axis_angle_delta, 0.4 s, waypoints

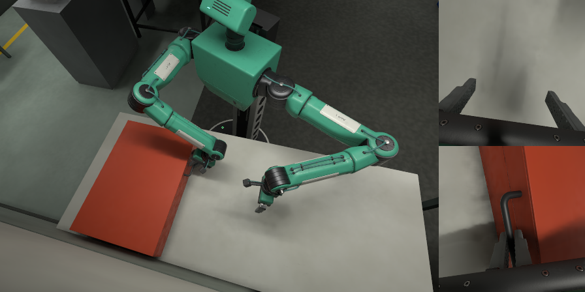R 465 63 901, 41 -48 -77, 31 -72 62, 10. L 418 424 1000, 13 -9 -99, -91 -42 -8, 110. Base. Camera 682 464 1944, -33 -31 -89, -63 78 -4

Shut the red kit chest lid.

right position: -0.3 -0.1 -0.1; rotation: -0.30 0.86 0.42 1.2; gripper: 2.5
left position: -0.1 0.0 0.0; rotation: 0.96 -0.26 0.02 0.1
base: 0.0 0.0 0.0
